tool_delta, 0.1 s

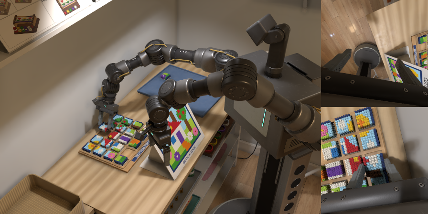R -331 1262 1484, -21 90 -37, -86 1 51, 49. L -36 994 999, 0 100 0, -45 0 89, 110. Base. Camera 1330, -2 61 79, 100 3 0

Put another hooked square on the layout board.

R508501509500501497490 L500500500 B500500500
